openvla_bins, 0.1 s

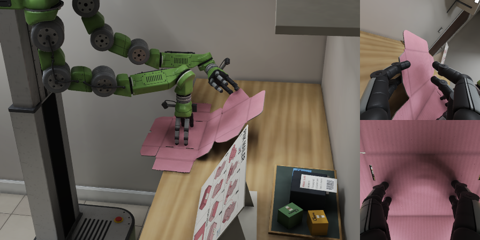R 19 53 2098, 3 88 48, 18 -48 86, 126, tips 19 -73 147, 18 73 147, -18 74 146, -18 -74 147. L 204 -128 2138, 36 56 -75, -74 -31 -59, 44, tips 18 33 147, 18 -28 146, -18 -43 148, -18 33 147. Base. Camera 1931, -3 -88 -48

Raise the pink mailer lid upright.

128 128 128 128 128 128 234 128 128 128 128 128 128 128 128 128 128 128 128 121 127 127 128 138 124 115 128 128 128 128 127 128 128 130 128 128 128 128 128 128 128
